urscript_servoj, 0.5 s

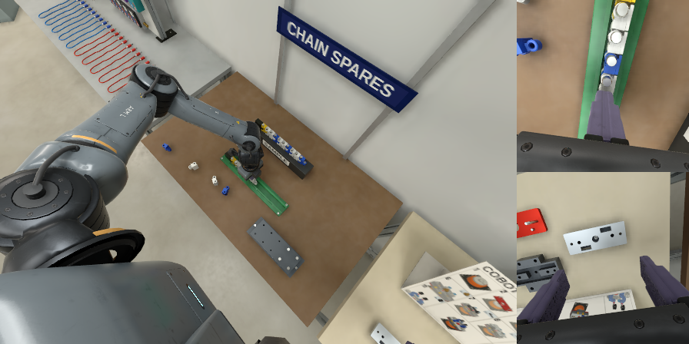R joints -59 123 0 107 -26 2 127, 340 -486 186, 0 0 -100, 0 100 0, 94. L joints 62 47 -108 91 -52 -19 41, 390 291 68, -1 0 -100, 100 2 -1, 0. Torso joints 673. Base. Head 47 69. Camera 198 41 920, 25 27 -93, 73 -68 0
servoj([-1.0257, 2.1540, 0.0085, 1.8632, -0.4557, 0.0275, 2.2176]) # right
rq_move(0) # right
servoj([1.0809, 0.8213, -1.8808, 1.5847, -0.8992, -0.3308, 0.7190]) # left
rq_move(255) # left
set_torso([0.673])
set_base([0.000, 0.000, 0.0000])
set_head([0.8179, 1.1991])

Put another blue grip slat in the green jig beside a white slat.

servoj([-1.0248, 2.1537, 0.0080, 1.8639, -0.4560, 0.0276, 2.2176]) # right
servoj([1.0426, 0.8798, -1.8253, 1.6566, -0.9183, -0.3767, 0.9522]) # left
rq_move(160) # left
set_base([0.000, 0.000, -0.0002])
